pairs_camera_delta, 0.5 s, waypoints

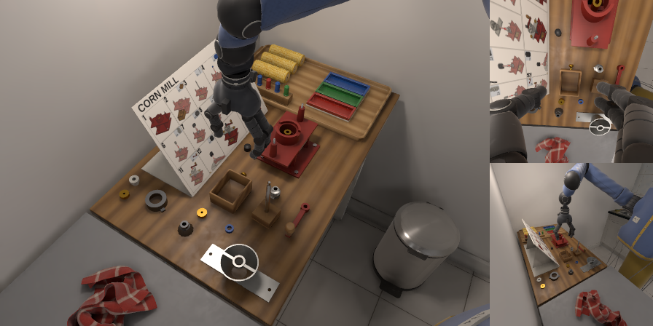R -18 -58 919, 0 64 77, 86 40 -33, 89, tips 0 -57 177, 15 55 178, -15 55 178. Base. Camera 873, 0 -64 -77

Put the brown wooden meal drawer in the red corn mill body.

position x=-16 y=+77 z=+70 rotation rx=+0.2 ry=+0.2 rz=+0.5 grip=+1 thumb thumb_x=+0 thumb_y=+1 thumb_z=+0 index index_x=+0 index_y=+0 index_z=+0 middle middle_x=+0 middle_y=+0 middle_z=+0
